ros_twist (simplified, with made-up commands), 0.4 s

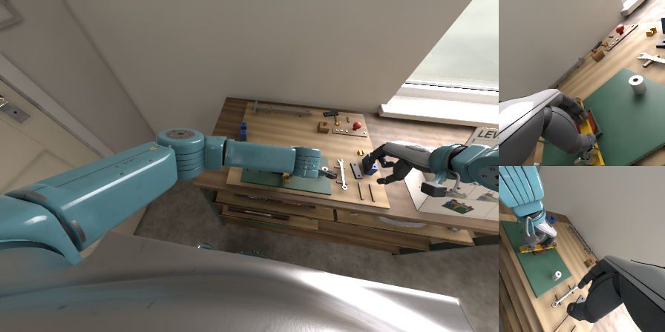R 411 -290 199, 0 0 -100, 94 35 0, 19, tips 15 23 124, 15 71 126, 7 43 74. L 472 -85 65, 0 0 -100, -99 -11 0, 30, tips 17 -27 124, 24 -72 126, 6 -72 125. Base. Camera 129 12 590, 53 9 -85, 17 -99 0

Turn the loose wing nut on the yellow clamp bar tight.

right_twist: {linear: {x: 0.000, y: 0.000, z: 0.000}, angular: {x: 0.00, y: 0.00, z: 0.00}}
right_gripper: {position: 0.019}
right_thumb: {thumb_x: 0.000, thumb_y: 0.000, thumb_z: 0.000}
right_index: {index_x: 0.000, index_y: 0.000, index_z: 0.000}
right_middle: {middle_x: 0.000, middle_y: 0.000, middle_z: 0.000}
left_twist: {linear: {x: -0.021, y: -0.005, z: 0.001}, angular: {x: 0.00, y: 0.00, z: 0.00}}
left_gripper: {position: 0.038}
left_thumb: {thumb_x: -0.002, thumb_y: 0.012, thumb_z: 0.001}
left_index: {index_x: 0.000, index_y: 0.000, index_z: 0.000}
left_middle: {middle_x: 0.000, middle_y: 0.000, middle_z: 0.000}
cmd_vel: {linear: {x: 0.000, y: 0.000}, angular: {z: 0.000}}
